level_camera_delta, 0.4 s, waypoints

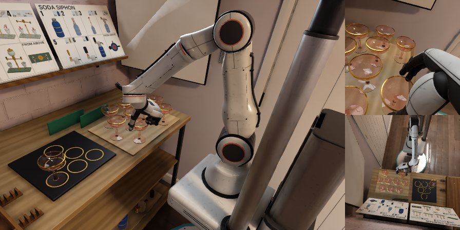R -91 584 902, -24 94 22, 68 1 73, 98, tips 21 6 177, 34 128 179, 9 123 178, -14 57 94, -30 56 85. Base. Camera 699, 6 50 87, 99 -11 0

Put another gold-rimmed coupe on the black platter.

R500500500500500500490t500505500i500497500m500492500r500500500l500500500
